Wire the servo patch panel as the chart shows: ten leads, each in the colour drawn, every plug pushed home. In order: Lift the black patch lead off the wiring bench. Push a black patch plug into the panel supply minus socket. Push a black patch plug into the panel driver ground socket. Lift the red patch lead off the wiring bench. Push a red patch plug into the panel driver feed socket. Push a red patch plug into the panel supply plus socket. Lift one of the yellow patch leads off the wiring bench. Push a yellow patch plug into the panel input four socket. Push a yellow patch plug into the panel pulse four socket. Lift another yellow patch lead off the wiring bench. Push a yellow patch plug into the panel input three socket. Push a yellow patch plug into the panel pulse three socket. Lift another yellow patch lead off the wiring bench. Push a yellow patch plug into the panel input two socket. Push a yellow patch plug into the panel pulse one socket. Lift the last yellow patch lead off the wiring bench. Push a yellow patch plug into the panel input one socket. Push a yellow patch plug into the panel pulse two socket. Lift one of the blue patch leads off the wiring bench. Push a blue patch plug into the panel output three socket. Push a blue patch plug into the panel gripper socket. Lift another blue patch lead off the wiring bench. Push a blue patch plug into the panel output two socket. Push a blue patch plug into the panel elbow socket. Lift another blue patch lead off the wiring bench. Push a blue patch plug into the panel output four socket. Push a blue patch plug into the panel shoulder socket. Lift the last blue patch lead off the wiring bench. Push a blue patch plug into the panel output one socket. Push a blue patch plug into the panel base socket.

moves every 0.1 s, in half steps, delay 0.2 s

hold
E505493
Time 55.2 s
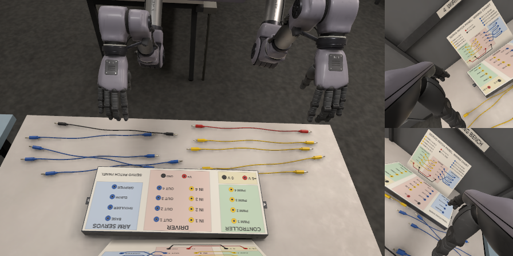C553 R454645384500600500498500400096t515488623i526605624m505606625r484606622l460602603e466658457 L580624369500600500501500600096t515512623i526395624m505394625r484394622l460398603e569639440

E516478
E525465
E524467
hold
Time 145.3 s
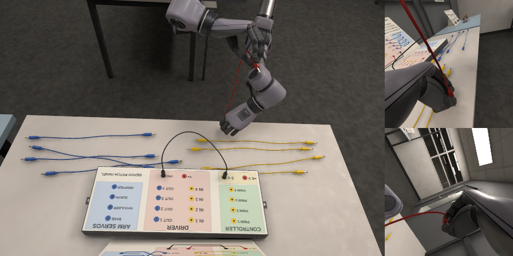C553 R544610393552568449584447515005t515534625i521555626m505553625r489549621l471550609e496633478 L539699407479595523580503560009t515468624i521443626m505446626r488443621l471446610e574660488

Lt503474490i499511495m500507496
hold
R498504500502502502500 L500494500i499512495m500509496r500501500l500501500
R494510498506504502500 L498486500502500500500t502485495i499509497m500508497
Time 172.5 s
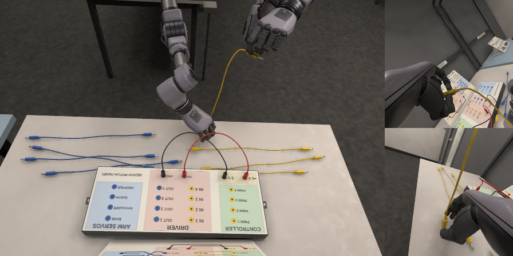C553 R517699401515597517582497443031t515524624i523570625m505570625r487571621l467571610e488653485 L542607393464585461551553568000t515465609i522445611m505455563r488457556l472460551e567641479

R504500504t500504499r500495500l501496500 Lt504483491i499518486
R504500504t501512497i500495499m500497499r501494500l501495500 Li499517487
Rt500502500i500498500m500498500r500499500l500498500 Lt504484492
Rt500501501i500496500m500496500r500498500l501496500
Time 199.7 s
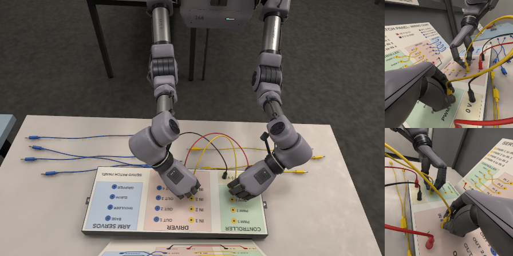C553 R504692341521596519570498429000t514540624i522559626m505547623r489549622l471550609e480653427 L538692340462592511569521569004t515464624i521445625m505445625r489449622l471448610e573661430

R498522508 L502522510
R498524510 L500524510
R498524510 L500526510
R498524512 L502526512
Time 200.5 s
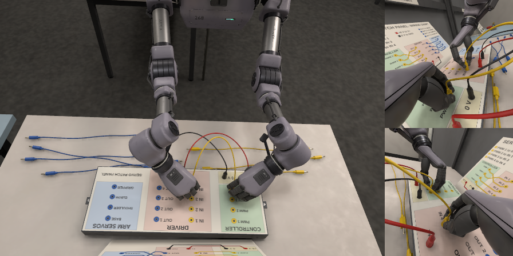C553 R504694340522596518570497429000t514540624i522559626m505547623r489549622l471550609e480655428 L538694340462592510569521569003t515463623i521444625m505444625r489449622l471448610e573663431

R500514510 L500514508
R500512508t505520492i499482493m500497499 L500510506t502482493i499513495m500510496
R500510506t502507498i499494498m500499500 Lt501493498i500504499m500503499
Rt500499500i500501500m500501500 Lt501500500i500499500m500499500
Rr500501500l500501500 Lt500501500r500499500l500499500
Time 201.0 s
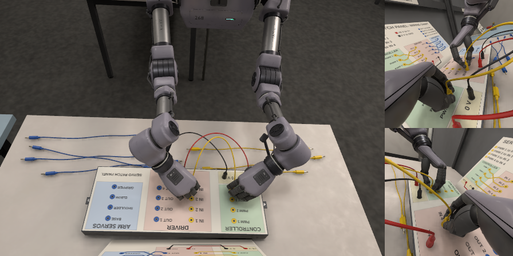C553 R504694340522596518570497428000t514540624i522559626m505547623r489549622l471550609e480655428 L538694340462592510570521569003t515463623i521445625m505444625r489449622l471448610e573663431

Rt500499500m500501500r500502500l500502500 Li500500499r500498500l500498500
R500504504i500500499m500502500 Lt500501500i500500499m500500499r500498500
Rt500497500i500501499m500504500r500504500l499504500 Lt500503500i500498500m500499499r500496500l499496500
Rt500493500i500505500m500508501r499507500l498507500 Lt500506500i501493500m500495499r500496500l498493500
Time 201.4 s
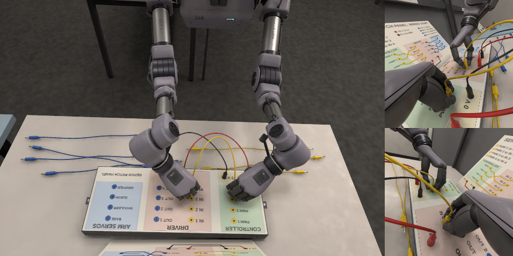C553 R504695341521596518570498428002t514538624i522563626m505548623r489549621l471551609e480654428 L538695341462592511570521569007t515464623i521442625m505441625r489449622l471447610e573663431

Rt500492500i501507499m500516502r499509500l498510500 Li501492500m500494500r499489500l499494500
Rm500517502r499508500 Lt500504501i500495501m500494501l498492500
Ri500501500m500517503r499508500l498507500 Li500499501m500498501r499491499
Ri500498500 L500500500i500501500r499493500l499495500
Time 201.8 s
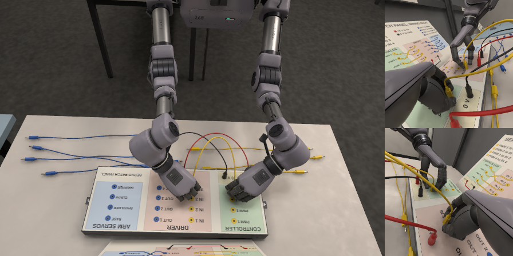C553 R503695341521596519570498428013t514533624i522567626m505554623r488556621l470558609e480655428 L538695341462592511570520569017t515469623i522436625m505437624r488444621l469441610e573663431

R502498500t501499500i500496500m500500501 L500498500t499501501m500501500r500498500
R498488500i500496500m500495500 L500488500t499502501m500501500r500500501
R496472498t500495501i500501501m500499500r500505500l499504500 L502472498t499503500i500498500m500499500r500500501l500498500
R494446494t500494500i500504500m500503500r499506500l499506500 L506446496t500505500i500495500m500495500r500496500l499495500
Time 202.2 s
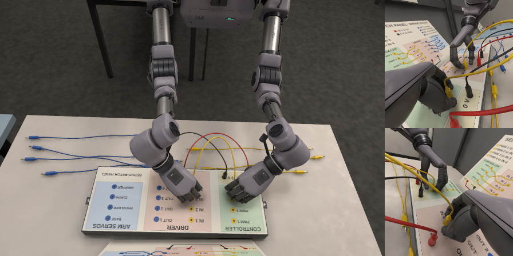C553 R504695341521596519570498429024t515530624i522567625m505570625r488564621l468565609e480655428 L538695341462592511570520569020t515470624i522436625m505435625r487433621l468434610e573663431

R492420492t500495500 L508422494
R490406494i500502500 L510406494
R488402498 L512400496i500498500
R488398500 L514398500r500499500
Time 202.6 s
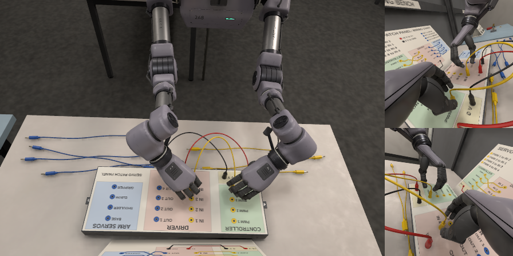C553 R503686341521596518570498428029t515525624i522569625m505569625r487569621l467570609e480651426 L539687341462592511569520569027t515474625i522432625m505432625r487432622l467431610e573660429

R488398502 L514400502
R486404504 L514404502
R486414504 L512414504
R490438504 L508438506
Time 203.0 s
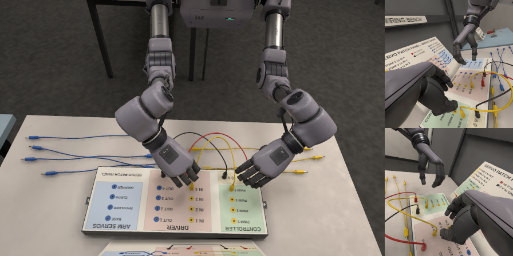C553 R500661340521596518570498429031t515524624i523570626m505570625r487570621l467571609e478642423 L542662340462592511569520569031t515476625i523430625m505430625r487430621l467429610e575652425

R494462504 L506460504
R498486504 L504484502
R500496502
hold
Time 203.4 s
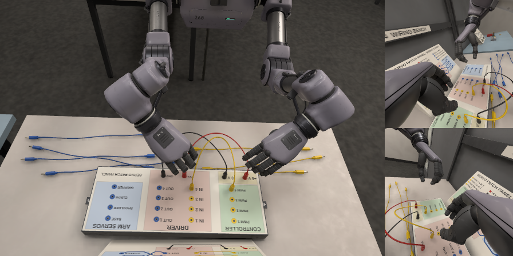C553 R498647341521596518570498428031t515524624i523570626m505570625r487570621l467571609e477635421 L544647341462592511570520569031t515476625i523430625m505430625r487430621l467429610e576646422

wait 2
Lt500504501i500495502m500504498r500501500
Lt500515502i502484503m500517486r501511495l501506498
Lt500527500i502473501m500523470r502528475l505524488
Lt500529498i502474498m500519461r502528459l506533469
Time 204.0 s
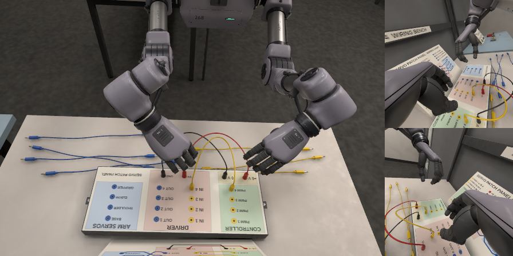C553 R498646342521596519570498429031t515524624i523570626m505570625r487570621l467571609e477635421 L545647341462592511570520569032t515477625i523428626m505431625r487430621l467429610e576645422

Lt501522496i502482496m500510468r501516455l504523459
Ll501509466
Lt500504499m500502493r500500489l500501483
Lm500500495r500500495
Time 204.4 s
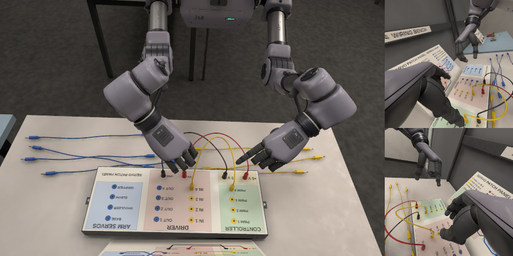C553 R498646342521596519570498429031t515524624i523570626m505570625r487570621l467571609e477635421 L545647341462592511570520569066t515508624i526398626m505456584r489461580l473463579e576645422

Ll500499496
B496500500
B486498500
B473497500
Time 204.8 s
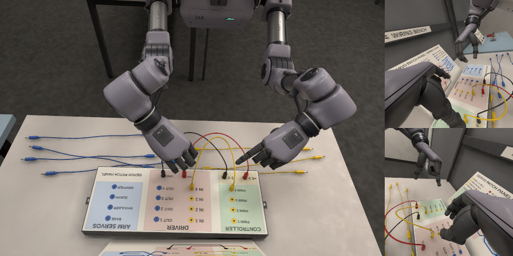C553 R498646342521596519570498429031t515524624i523570626m505570625r487570621l467571609e477635421 L544647341462592511570520569069t515512623i526398626m505457575r489460566l473463561e576645422

B460495500
B450494500
B444493500
B440493500
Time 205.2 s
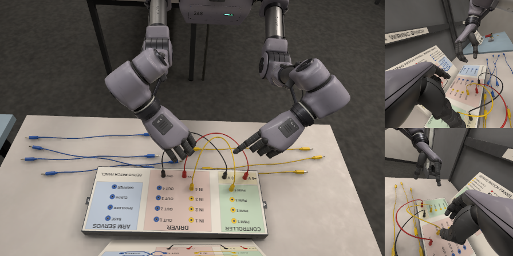C553 R497646352521596519570498429031t515524624i523570626m505570625r487570621l467571609e475635431 L543647352462592511570520569070t515512623i526398626m505457574r489460566l473462559e575645433

B439493501
B441493501
B448494500
B459495500
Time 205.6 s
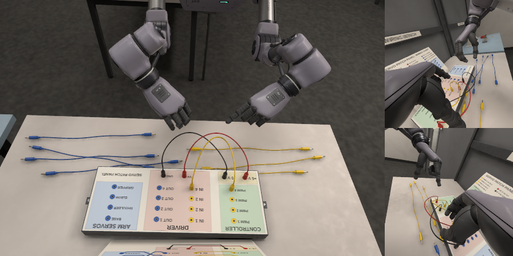C553 R494646378521596519570498429031t515524624i523570626m505570625r487570621l467571609e473635457 L541647378462592511570520569070t515512623i526398626m505457574r489460566l473462559e573645459

R500496492 B469496500
B482498500
hold
hold
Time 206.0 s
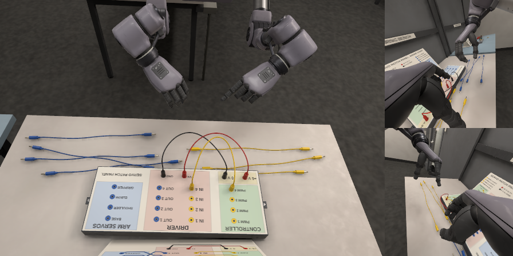C553 R492647398521596519570498429031t515524624i523570626m505570625r487570621l467571609e471635476 L539647398462592511569520569070t515512623i526398626m505457574r489460566l473462559e571645478

hold
hold
hold
hold
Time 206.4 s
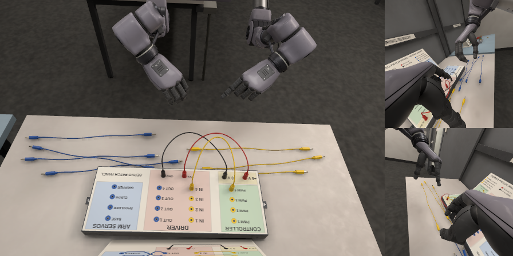C553 R492646398521596518570498429031t515524624i523570626m505570625r487570621l467571609e471635478 L539646398462592511569520569070t515512623i526398626m505457574r489460566l473462559e571645479

hold
hold
hold
R500502500 L506506500502496498500t500495502i500499500
